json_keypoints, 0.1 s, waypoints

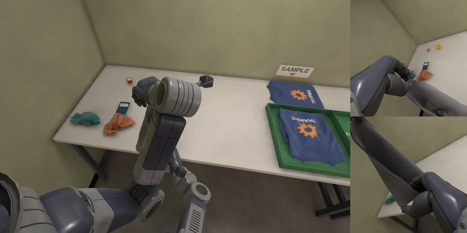R 412 156 296, 17 95 -26, 99 -17 3, 29, tips 15 25 124, 21 69 125, 4 70 125, -12 68 122, -27 70 109. L 472 147 502, 21 18 -96, -73 -62 -28, 0, tips 14 -43 122, 21 -58 125, 4 -57 125, -13 -53 122, -28 -54 109. Base. Head 10 50. Camera 109 14 890, 63 11 -77, 17 -98 0
{"right": {"points": [390.9, 41.8, 327.0, 387.3, 160.1, 295.5, 435.7, 151.9, 297.2], "thumb": [15.3, 25.5, 123.9], "index": [21.1, 69.2, 125.2], "middle": [4.0, 70.1, 124.9], "ring": [-12.1, 68.1, 121.5], "little": [-27.4, 69.9, 109.4]}, "left": {"points": [446.8, 124.8, 617.7, 464.5, 140.4, 499.6, 479.1, 152.9, 505.1], "thumb": [14.3, -43.1, 122.5], "index": [20.9, -58.4, 125.4], "middle": [4.3, -57.1, 125.3], "ring": [-12.6, -53.1, 122.3], "little": [-28.1, -54.1, 109.0]}, "base": [0.0, 0.0, 0.000], "head": [0.174, 0.873]}

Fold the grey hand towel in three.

{"right": {"points": [391.8, 41.5, 326.4, 392.9, 159.0, 295.0, 432.7, 152.2, 296.6], "thumb": [15.3, 28.5, 123.9], "index": [21.1, 63.4, 125.4], "middle": [4.0, 62.8, 125.0], "ring": [-12.1, 61.2, 121.6], "little": [-27.2, 63.2, 109.4]}, "left": {"points": [446.7, 124.8, 617.8, 464.5, 140.5, 499.8, 479.1, 153.0, 505.3], "thumb": [18.4, -64.7, 112.3], "index": [20.0, -42.8, 119.1], "middle": [4.6, -49.1, 121.3], "ring": [-13.0, -52.5, 121.4], "little": [-28.0, -54.5, 109.0]}, "base": [-0.4, 0.0, 0.000], "head": [0.180, 0.864]}
